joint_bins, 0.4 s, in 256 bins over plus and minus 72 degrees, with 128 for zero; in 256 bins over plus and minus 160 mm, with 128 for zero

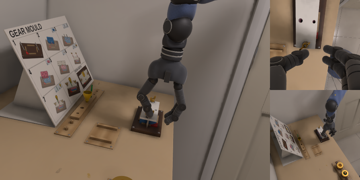R joints 101 48 -116 112 -71 0 -52, 693 -292 897, 0 0 -100, -91 -42 0, 34, tips 0 -26 175, 15 30 178, -15 30 178. Torso joints 729. Base. Camera 438 355 1243, 44 -81 -38, -84 -53 16

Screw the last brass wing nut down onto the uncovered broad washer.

126 128 131 124 126 129 153 69 128 126 128 128 128 128 128 128 128 128 128 128 128
